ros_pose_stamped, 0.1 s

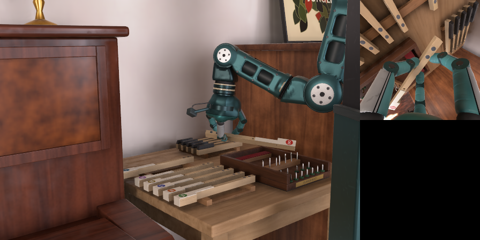R 319 262 117, 56 -14 -82, 74 -36 57, 28, tips 0 -10 153, 25 14 152, -25 14 153. Base. Camera -845 481 371, 98 -7 -17, -8 -100 -2
pose: {position: {x: 0.3192, y: 0.2618, z: 0.1175}, orientation: {x: 0.799, y: 0.519, z: 0.207, w: 0.221}}
gripper: {position: 0.0281}
thumb: {thumb_x: 0.0000, thumb_y: -0.0100, thumb_z: 0.1527}
index: {index_x: 0.0246, index_y: 0.0142, index_z: 0.1524}
middle: {middle_x: -0.0248, middle_y: 0.0143, middle_z: 0.1527}
base: {forward: 0.0000, left: 0.0000, turn_left: 0.000}

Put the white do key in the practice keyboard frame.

pose: {position: {x: 0.3123, y: 0.2398, z: 0.1118}, orientation: {x: 0.905, y: 0.390, z: 0.101, w: 0.140}}
gripper: {position: 0.0131}
thumb: {thumb_x: 0.0000, thumb_y: 0.0034, thumb_z: 0.1455}
index: {index_x: 0.0180, index_y: 0.0104, index_z: 0.1499}
middle: {middle_x: -0.0172, middle_y: 0.0095, middle_z: 0.1500}
base: {forward: 0.0002, left: 0.0000, turn_left: 0.000}
